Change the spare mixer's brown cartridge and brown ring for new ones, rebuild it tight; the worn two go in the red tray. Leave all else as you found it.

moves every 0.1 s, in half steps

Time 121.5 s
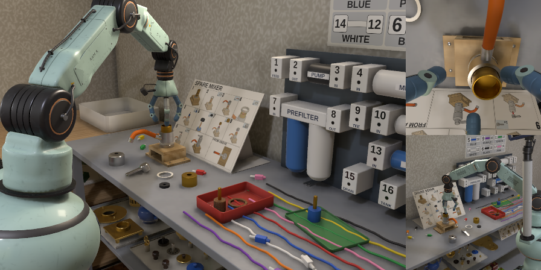C517 R465596622499600499484500599068t500458646i536521646m463521647e441498543

R503532388500464500500
R503552388500460500500
R501568392500458497500
R502580405500460497500
R501592419499462499500
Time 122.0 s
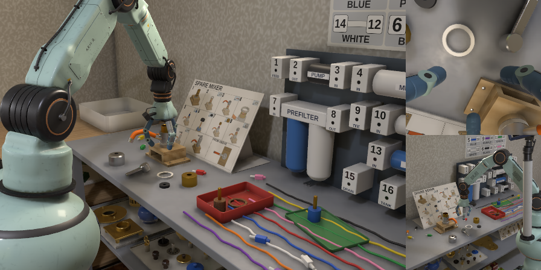C517 R466611590500600501447499585068t500458646i536521646m463521647e443487532

R501588441499470498500
R499574466500480500500
R499546487500488500500
R500520497
hold
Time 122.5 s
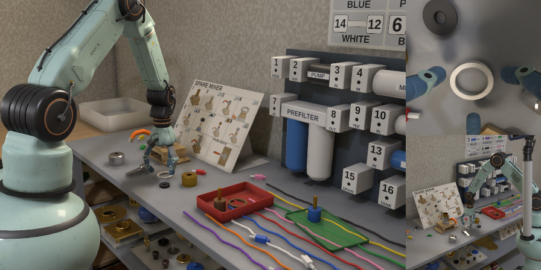C517 R466628581500600500433500574068t500458646i536521646m463521647e447493536

hold
hold
R503514500
R503528500
R503528500
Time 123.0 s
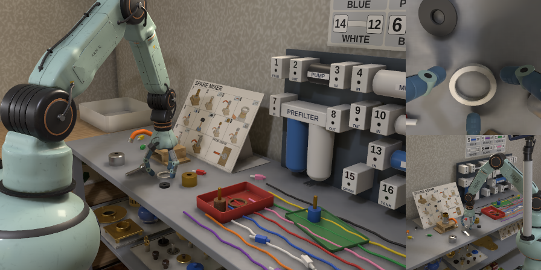C517 R466631581500600500433500574068t500458646i536521646m463521647e448495537

R501520499
R500510500
hold
Rt500500501i500501501
hold
Rt500505500i495498501m505497500
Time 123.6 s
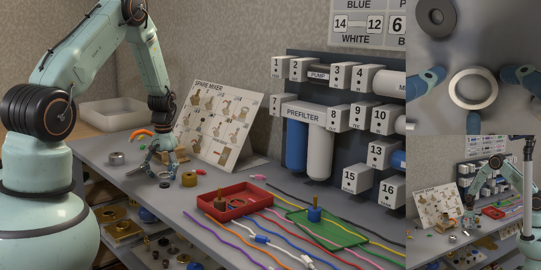C517 R466632581500600500433500574068t500458647i536521646m463521646e448496538

Rt500501500i498500500m502499500
Rt500505499i494497499m506496499
Rt500505499i492496499m507496499
R500506500
R500502500t500505499m505497499
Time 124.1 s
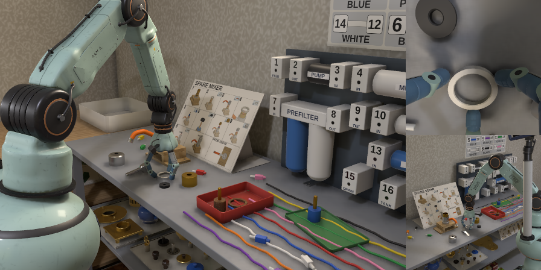C517 R466632581500600500433500574054t500463646i530517645m470517646e448496538

R500500500t500505500i496498500m504498500
R500494500t500505500i496498500
R500486500i495497500m504498500
R500470500t500505500i495497499m505497499
R500454500t500504499
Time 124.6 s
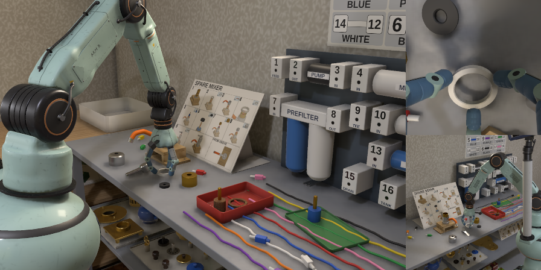C517 R467629581500600500433500574051t500466646i528517646m472517646e448494536

R500442503499504501500
R499434511499510501500t500504499
R499420535500520500500
R498410561500530500500
R498416582500536500500
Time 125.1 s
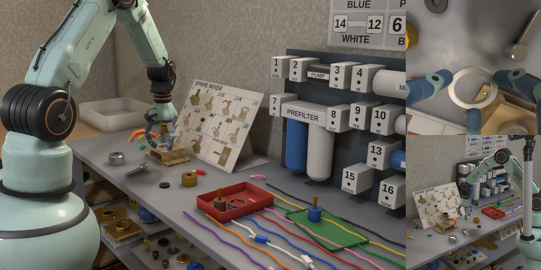C517 R466606591500600500448500585051t500466646i528517646m472517646e443485531

R497428596498538501500
R496442605499540501500
R496454610500540500500
R496472607500534500500
R497492596503526500500
